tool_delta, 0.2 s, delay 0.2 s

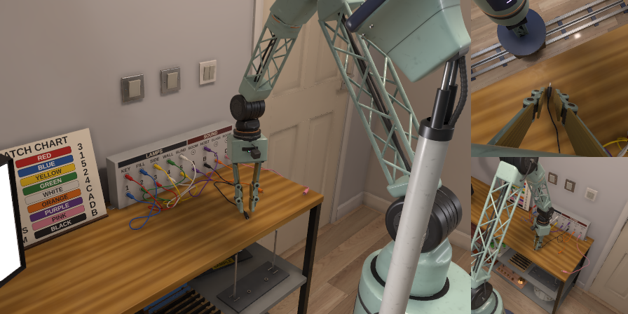R 65 801 1321, 3 99 -13, -98 0 -22, 25. Camera 849, 2 43 90, 100 -4 0

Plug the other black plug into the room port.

R496500522499499500500
